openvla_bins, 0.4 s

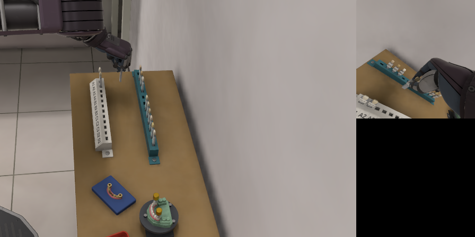R -152 -133 1222, -1 70 71, 100 -6 7, 0, tips 12 34 104, 14 47 105, 6 37 54, -8 34 48, -18 33 44. Base. Camera 908, 12 -70 -70

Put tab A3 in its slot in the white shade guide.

91 139 152 128 132 131 0 128 128 128 128 128 128 128 128 128 128 128 128 128 129 127 128 128 128
